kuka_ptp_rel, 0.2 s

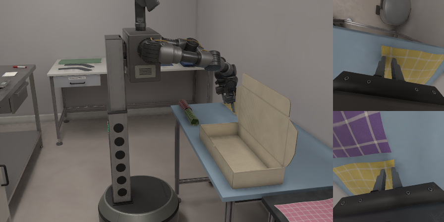R joints 81 -8 -122 42 -50 7 61, 671 -28 24, 23 9 -97, -97 5 -23, 17. L joints 81 9 -117 53 -50 3 46, 680 160 23, 22 -6 -97, 97 -5 22, 17. Torso joints 789. Base. Camera -221 -1989 776, 20 92 -34, 98 -21 -1

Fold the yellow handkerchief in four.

R: PTP_REL {A1 0.10, A2 0.20, A3 0.11, A4 0.43, A5 -0.02, A6 -0.23, A7 0.10}
R: GRIP(15.3)
L: GRIP(15.2)
